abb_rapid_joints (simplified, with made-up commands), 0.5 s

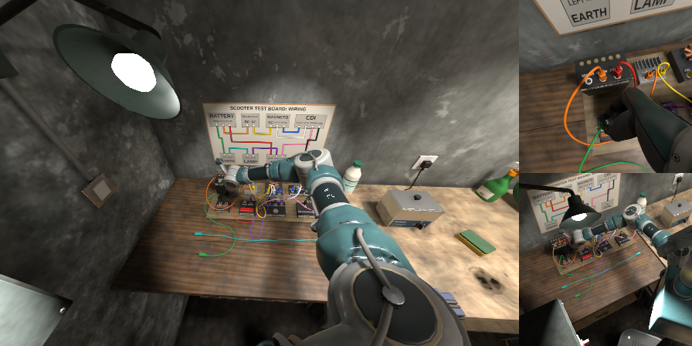R joints 74 46 -104 70 69 -40 124, 672 -261 72, 32 60 -73, 31 -80 -52, 0, tips 1 38 123, 17 50 125, 7 45 63, -10 43 56, -22 41 51. Torso joints 839. Base. Camera 120 -58 718, 58 -47 -66, -63 -77 0
MoveAbsJ [73.7,46.2,-103.6,70.3,69.2,-39.9,124.4], v10, fine, tool0;
g_MoveTo 0.0;
Set_thumb [0.9,37.7,122.8];
Set_index [17.3,50.4,125.1];
Set_middle [6.7,44.8,62.8];
Set_ring [-10.2,42.6,56.1];
Set_little [-22.0,41.4,50.6];
Set_torso [839.1];
Set_base [0.0,0.0,0.0];

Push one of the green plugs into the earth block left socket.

MoveAbsJ [73.2,45.2,-105.3,68.4,70.1,-37.9,124.3], v30, fine, tool0;
Set_thumb [16.3,57.1,117.4];
Set_index [19.5,33.8,118.1];
Set_middle [6.6,44.8,63.5];
Set_ring [-10.5,42.1,55.7];
Set_little [-21.6,41.5,50.4];
